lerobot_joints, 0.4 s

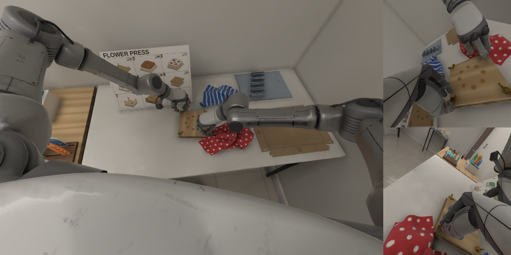R joints 58 37 -92 109 65 -35 -13, 467 14 53, 0 -1 -100, -13 99 -1, 0, tips 18 45 134, 25 53 134, 10 57 136, -11 47 60. L joints 72 53 -119 92 -40 0 122, 565 159 67, 0 0 -100, -53 85 0, 20, tips 16 -33 134, 26 -69 135, 7 -69 135, -11 -44 71. Torso joints 856. Base. Camera 119 13 735, 46 9 -88, 19 -98 0
{"right_j1.pos": 57.7, "right_j2.pos": 37.3, "right_j3.pos": -91.8, "right_j4.pos": 108.8, "right_j5.pos": 65.0, "right_j6.pos": -34.5, "right_j7.pos": -12.9, "right_grip.pos": 0, "right_thumb_x.pos": 17.7, "right_thumb_y.pos": 45.1, "right_thumb_z.pos": 133.5, "right_index_x.pos": 25.1, "right_index_y.pos": 52.9, "right_index_z.pos": 134.5, "right_middle_x.pos": 9.7, "right_middle_y.pos": 57.5, "right_middle_z.pos": 135.5, "right_ring_x.pos": -11.2, "right_ring_y.pos": 46.6, "right_ring_z.pos": 60.5, "left_j1.pos": 71.8, "left_j2.pos": 53.3, "left_j3.pos": -118.9, "left_j4.pos": 91.7, "left_j5.pos": -40.4, "left_j6.pos": 0.1, "left_j7.pos": 121.7, "left_grip.pos": 19, "left_thumb_x.pos": 15.6, "left_thumb_y.pos": -32.9, "left_thumb_z.pos": 134.4, "left_index_x.pos": 25.6, "left_index_y.pos": -68.6, "left_index_z.pos": 135.5, "left_middle_x.pos": 6.6, "left_middle_y.pos": -68.8, "left_middle_z.pos": 135.0, "left_ring_x.pos": -10.6, "left_ring_y.pos": -43.5, "left_ring_z.pos": 71.0, "t1.pos": 855.6, "forward.pos": 0.0, "left.pos": 0.0, "turn_left.pos": 0.0}

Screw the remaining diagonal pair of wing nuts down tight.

{"right_j1.pos": 57.5, "right_j2.pos": 37.3, "right_j3.pos": -91.8, "right_j4.pos": 108.6, "right_j5.pos": 65.1, "right_j6.pos": -34.2, "right_j7.pos": -13.3, "right_grip.pos": 0, "right_thumb_x.pos": 20.7, "right_thumb_y.pos": 73.0, "right_thumb_z.pos": 119.5, "right_index_x.pos": 21.8, "right_index_y.pos": 41.5, "right_index_z.pos": 129.2, "right_middle_x.pos": 5.0, "right_middle_y.pos": 42.4, "right_middle_z.pos": 126.8, "right_ring_x.pos": -11.2, "right_ring_y.pos": 46.5, "right_ring_z.pos": 60.4, "left_j1.pos": 72.6, "left_j2.pos": 52.9, "left_j3.pos": -120.5, "left_j4.pos": 92.1, "left_j5.pos": -39.9, "left_j6.pos": -1.9, "left_j7.pos": 122.8, "left_grip.pos": 19, "left_thumb_x.pos": 15.7, "left_thumb_y.pos": -33.3, "left_thumb_z.pos": 134.5, "left_index_x.pos": 25.6, "left_index_y.pos": -68.0, "left_index_z.pos": 135.5, "left_middle_x.pos": 7.3, "left_middle_y.pos": -68.3, "left_middle_z.pos": 135.3, "left_ring_x.pos": -10.5, "left_ring_y.pos": -43.7, "left_ring_z.pos": 70.5, "t1.pos": 855.3, "forward.pos": 0.0, "left.pos": 0.0, "turn_left.pos": 0.0}
